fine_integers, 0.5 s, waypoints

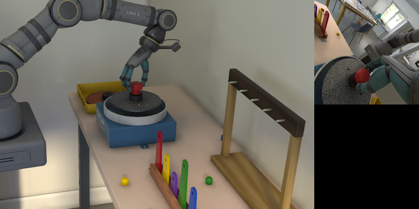R 476 36 158, 0 1 -100, -96 -27 0, 38, tips 12 14 105, 17 65 106, 3 63 105. Base. Camera -46 -1359 742, 36 84 -40, 93 -37 5
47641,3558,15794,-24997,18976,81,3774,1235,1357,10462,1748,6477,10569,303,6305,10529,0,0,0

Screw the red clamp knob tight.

47707,3496,15752,-29893,9574,81,5035,1255,751,10463,1733,7131,10567,295,7067,10527,-4,6,2
